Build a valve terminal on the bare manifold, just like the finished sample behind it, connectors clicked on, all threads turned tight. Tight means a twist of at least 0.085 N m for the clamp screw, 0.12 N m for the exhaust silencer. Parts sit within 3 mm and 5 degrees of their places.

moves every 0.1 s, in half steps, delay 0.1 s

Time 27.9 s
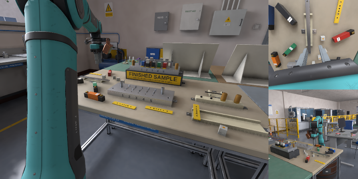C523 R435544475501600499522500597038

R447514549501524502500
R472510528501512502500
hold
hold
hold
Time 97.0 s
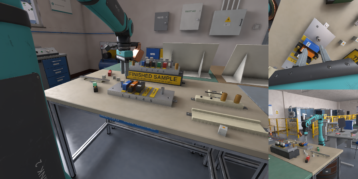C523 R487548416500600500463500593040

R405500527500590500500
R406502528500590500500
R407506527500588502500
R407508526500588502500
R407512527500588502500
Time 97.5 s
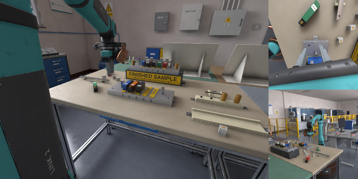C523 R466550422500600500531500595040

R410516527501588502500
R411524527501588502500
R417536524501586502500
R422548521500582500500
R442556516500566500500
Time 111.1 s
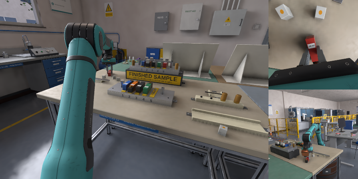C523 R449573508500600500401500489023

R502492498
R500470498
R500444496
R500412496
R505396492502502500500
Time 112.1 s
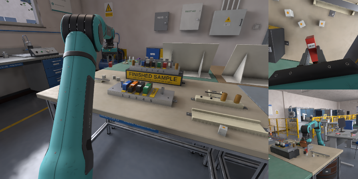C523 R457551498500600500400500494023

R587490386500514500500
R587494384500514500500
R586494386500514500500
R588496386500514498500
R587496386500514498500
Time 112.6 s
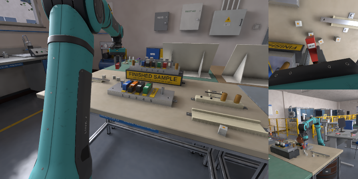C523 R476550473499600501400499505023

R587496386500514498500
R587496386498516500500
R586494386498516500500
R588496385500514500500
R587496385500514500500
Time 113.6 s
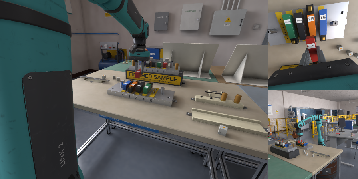C523 R515550422500600501404500528023

R581500394499512498500
R572506405497510499500
R554520430497506499500
R535538455499504498500
R516548479499502498500
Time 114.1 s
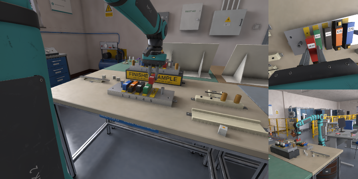C523 R531553402499600500407499535023

R505546492
R501528497
R499512498
hold
hold
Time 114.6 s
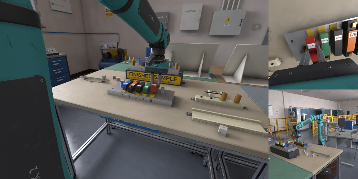C523 R532561400500600500407500536023

hold
hold
hold
R498498501
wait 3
R497500499
R497504499
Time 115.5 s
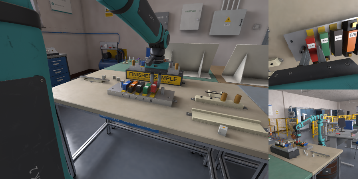C523 R532561400500600500407500536023

R497508499
R497512499
R499512498
R499512498
R499508498
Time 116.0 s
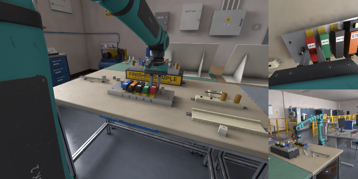C523 R532564400500600500407500536023

R499506498
hold
hold
hold
R499500498500502500510
R499500498500502500506
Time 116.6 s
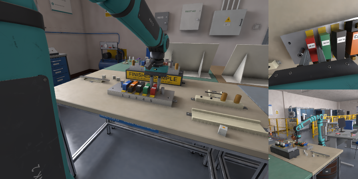C523 R532565400500600500407500536023

hold
hold
R497484499
R497460499
R497432499500498500500
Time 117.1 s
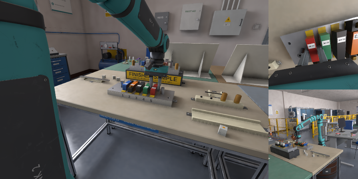C523 R532564400500600500407500537029

R499414498500494500500
R486418508500490500500
R462440525500484500500
R430466547500476500500
R403486562500464500500
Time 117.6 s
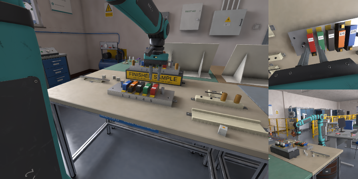C523 R528549403500600500405500530029

R388492572500454500505
R382496576500448502500
R382498577500446502500
R381500578502446502500
R381498576502446502500
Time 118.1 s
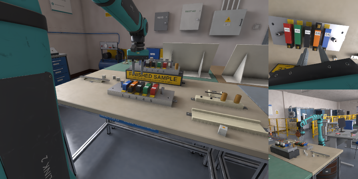C523 R504548419500600499400500494034

R380500576502446502500
R382498578500444502500
R381498577499444502500
R382500578499444502500
R382502577502446501500
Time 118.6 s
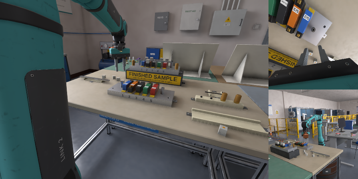C523 R477548437500600499412500453034

R383504578502446501500
R383506577502446501500
R383514577500446503500
R386524576500446503500
R394538570500450503500
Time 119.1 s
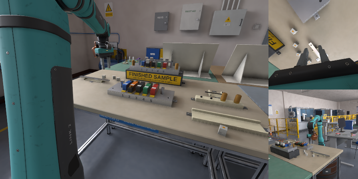C523 R451549454501600500438500421034

R409552558501456502500
R434558542501468502500
R461558525501478502500
R483542510
R494522502
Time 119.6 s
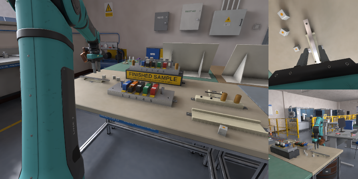C523 R435561465500600499462499407034

hold
hold
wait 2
R503498497
hold
hold
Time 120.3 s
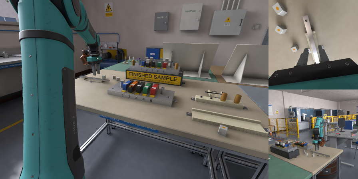C523 R435563465500600499463499407034

hold
R500510500502498499500
R498522501
R496534501502498499500
R496534500
R496530500
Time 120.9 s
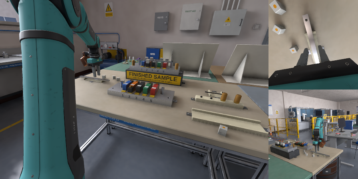C523 R434568466500600500463500407034

R497522499
R499512498
R499506498
hold
R500498500500498500466
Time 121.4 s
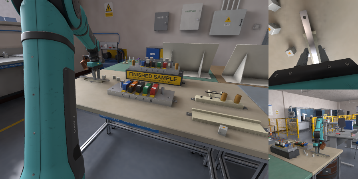C523 R433572466500600500464500407034

hold
hold
hold
R501492497
R501472497
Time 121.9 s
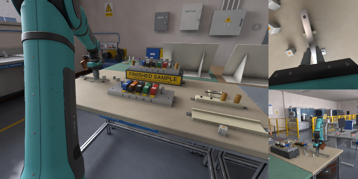C523 R433572466500600500464500407017

R504444494
R520416484
R540404470
R571416450
R592434433
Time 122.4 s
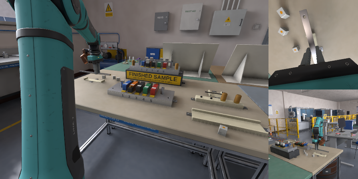C523 R439557462500600500464500407017

R609460422
R614472418
R616484417500502500500
R617490415
R617494415
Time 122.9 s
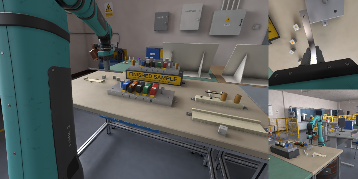C523 R464552444500600500464500407017

R618494416
R617496416
R618496416
R618496416
R618496416
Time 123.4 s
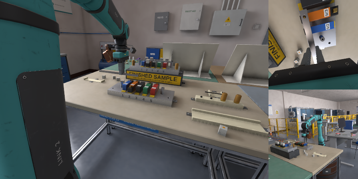C523 R490552426500600501464500407017

R618498416
R614498417
R605504423
R591512435
R566524453
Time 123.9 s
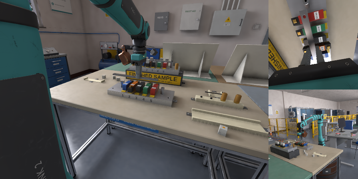C523 R514553409500600501464500407017

R540528471
R518520486
hold
R499498498
hold
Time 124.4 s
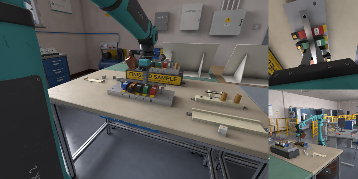C523 R520557405500600500464500407017

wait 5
R497500499
R497504499
R497508499
R499508498
R499506498
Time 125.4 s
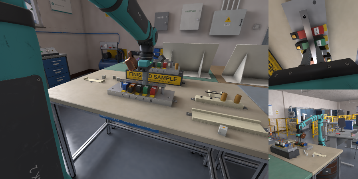C523 R519559405500600500464500407017

R499504498
hold
hold
R499498498500498500510
R499498498500498500508
hold
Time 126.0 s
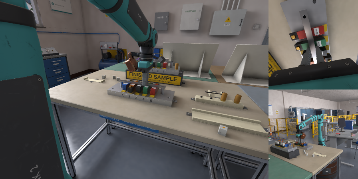C523 R519559405500600500464500407027

hold
R499496498
R500478500
R506458498500498500500
R529450493500492500500
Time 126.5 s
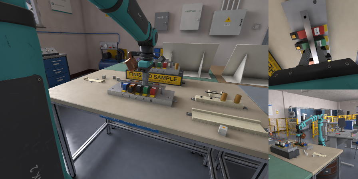C523 R520557405500600500465500406025

R562458488500484500500
R596476482500474500500
R615488479500466500500
R626496477500462500500
R630498475500460498500
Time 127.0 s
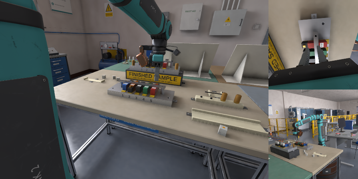C523 R539551402499600500484500401025

R632500475500460498500
R632502475500460498500
R631508476500460498500
R631512476500460498500
R627522475498460498500
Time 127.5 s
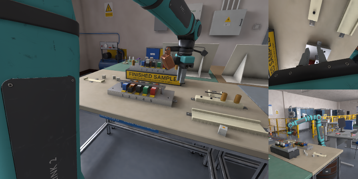C523 R569552397499600501515501401025

R623530478498460498500
R604546482498464498500
R583554484501470498500
R553556489501482498500
R526548493501490498500
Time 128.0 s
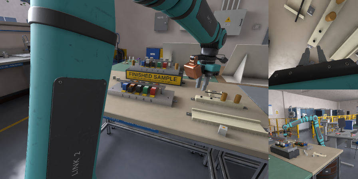C523 R591562393499600501539501408025

R507532499
R500514500498498499500
R498500499
R498496499
hold
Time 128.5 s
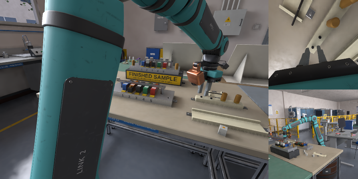C523 R592567392500600500541500409025

hold
hold
hold
R496496500
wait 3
R500506500501500498500
R499514502
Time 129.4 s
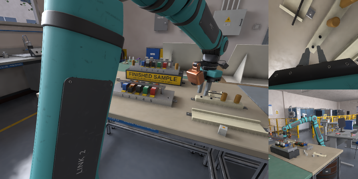C523 R592567393500600500541500409025

R499520502
R497518501
R498512499
R498508499
hold
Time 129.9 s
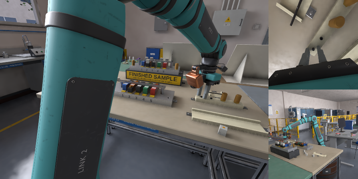C523 R592571393500600500541500409025

hold
hold
R498496499500500500475
hold
hold
R496498498
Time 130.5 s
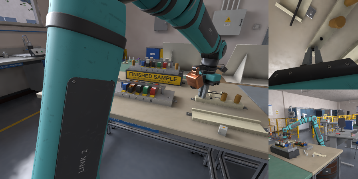C523 R592571393500600500541500409008

R496484498
R496462498
R496430500500498500500
R491408500500496500500
R471402506500490500500
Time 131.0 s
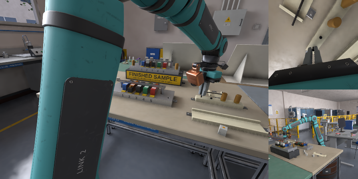C523 R592564393500600500542500409008

R434414514500484500500
R400438523500478500500
R377458529500476500500
R368476531500474500500
R363488531502472501500
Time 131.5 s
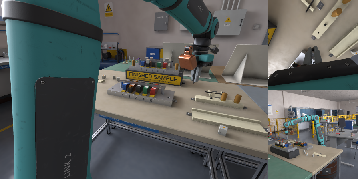C523 R574549397501600500554500416008

R362494530502470501500
R363498531502470501500
R364498531500470500500
R364498532500472503500
R363498531500472503500
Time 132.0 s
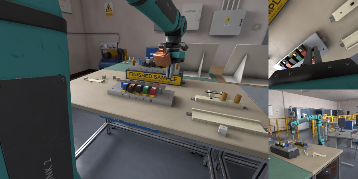C523 R544548405501600500572499430008

R362498531501472501500
R361500532501470502500
R362498532501470502500
R363498532501472502500
R363500531501472502500
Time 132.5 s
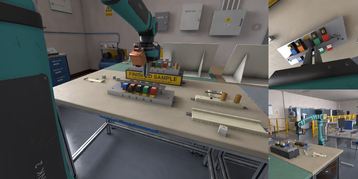C523 R514548412501600500585500448008

R371502529501474502500
R383504526499478503500
R407508523499484503500
R432514514501490502500
R461516510501494502500
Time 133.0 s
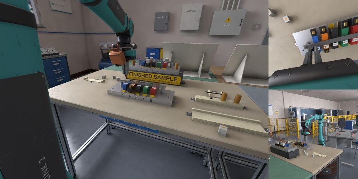C523 R488549418500600500593500463008

hold
hold
R499498498
hold
hold
hold
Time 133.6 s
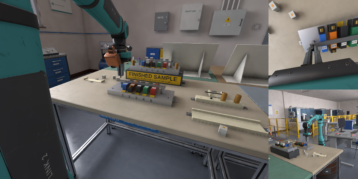C523 R485551419500600500593500464008

hold
R503498497
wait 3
R500506500
R500512500499500498500
R500518500
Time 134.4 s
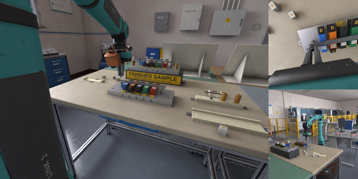C523 R485551419500600500593500464008

R499518498
R501516497
R501514497
R501510497
R499508498
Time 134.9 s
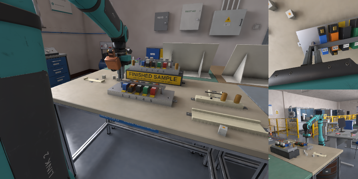C523 R485556419501600500593499464008

R499504498
R500502496
R500502496
hold
hold
R500502496500546500500
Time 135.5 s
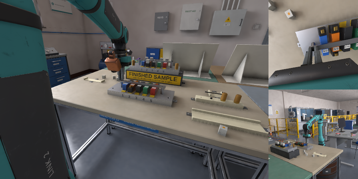C523 R485557419501600500593500464008

R500502496500592500500
R500502496500628500500
R499502496498634501500
R499502496499636501500
R499502497501636503500
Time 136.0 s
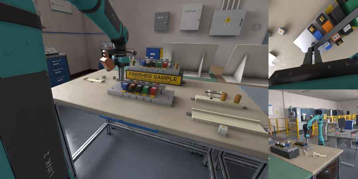C523 R485557419501600500544499410008

R499502497502636501500
R498502498500634500500
R498502498500634500500
R499500498500634500500
R499500498502636499500
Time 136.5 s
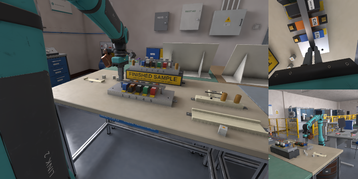C523 R485557419500600499445499416008

R499500498500636500500
R498500499501636498500
R498500499500636500500
R500500500502636499500
R500500500502636500500
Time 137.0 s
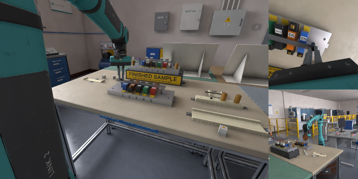C523 R485557419500600499400500506008

R500500500502634500500
R500500500500634500500
R502500499500636500500
R501500499500636500500
R501500498500636500500
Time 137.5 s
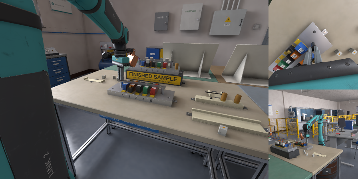C523 R485557419499600500454500589008

R501500498500634500500
R502500498500636498500
R502500498500636498500
R501500498498636500500
R501500497498634501500
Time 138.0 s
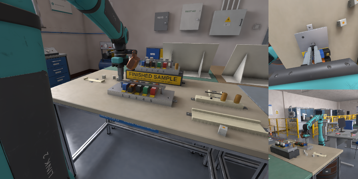C523 R485557419500600501554499584008

R502500496498634501500
R503500497500628500500
R502500496500590500500
hold
R501500496498512500500
